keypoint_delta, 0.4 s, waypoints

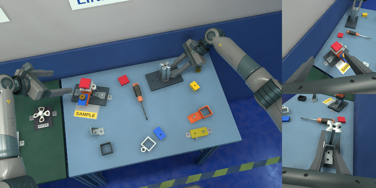R 120 1082 634, -65 73 -22, -33 0 94, 33. L -360 926 503, 44 77 47, 73 0 -68, 108. Base. Camera 1123, -3 90 43, 100 3 0

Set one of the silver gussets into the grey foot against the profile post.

R499510499498502509504502495 L500500500 B500500500
